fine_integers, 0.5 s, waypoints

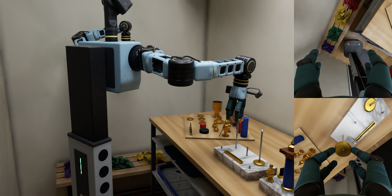R 241 -564 182, -2 11 -99, -98 -20 0, 37, tips 19 -26 132, 19 27 131, -19 23 131, -19 -23 131. L 368 241 343, 0 0 -100, 0 -100 0, 112, tips 19 66 131, 19 -66 131, -19 -66 131, -19 66 131. Base. Camera -836 -1069 534, 71 67 -23, 68 -73 -1
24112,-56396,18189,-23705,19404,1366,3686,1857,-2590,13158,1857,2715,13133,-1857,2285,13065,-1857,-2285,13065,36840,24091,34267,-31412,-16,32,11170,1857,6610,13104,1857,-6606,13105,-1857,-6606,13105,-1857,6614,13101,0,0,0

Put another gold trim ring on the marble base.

24206,-57030,11486,-20198,16468,7348,2158,1857,-2354,13093,1857,2370,13010,-1857,2304,13066,-1857,-2306,13066,36867,24041,34267,-31421,-18,25,11170,1857,6611,13104,1857,-6606,13105,-1857,-6606,13105,-1857,6614,13101,-4,-5,-3
